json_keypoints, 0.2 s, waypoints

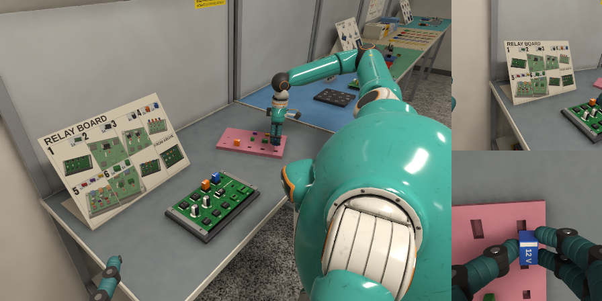R 344 -401 72, -2 3 -100, -19 98 3, 10, tips 0 -13 145, 12 15 146, -12 14 146. L 349 478 326, 76 -64 -7, -64 -77 6, 126, tips 0 75 145, 12 -74 147, -12 -74 147. Base. Camera 61 555 664, 40 -74 -55, -88 -47 -1
{"right": {"points": [346.7, -404.6, 191.9, 347.1, -416.2, 71.5, 341.3, -386.7, 72.4], "thumb": [0.0, -12.9, 144.9], "index": [11.5, 14.8, 146.2], "middle": [-11.5, 13.7, 146.5]}, "left": {"points": [257.3, 555.5, 334.6, 302.1, 422.5, 330.1, 395.6, 534.4, 322.0], "thumb": [0.0, 75.1, 145.4], "index": [11.5, -74.1, 146.5], "middle": [-11.5, -74.1, 146.5]}, "base": [0.0, 0.0, 0.000]}

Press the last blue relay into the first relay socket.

{"right": {"points": [356.3, -374.6, 208.9, 354.9, -381.2, 88.7, 353.6, -361.2, 89.2], "thumb": [0.0, 7.5, 134.9], "index": [11.5, -0.7, 139.8], "middle": [-11.5, -2.7, 139.9]}, "left": {"points": [257.4, 555.7, 334.5, 302.2, 422.6, 330.0, 395.7, 534.6, 321.9]}, "base": [-0.2, -0.1, 0.000]}
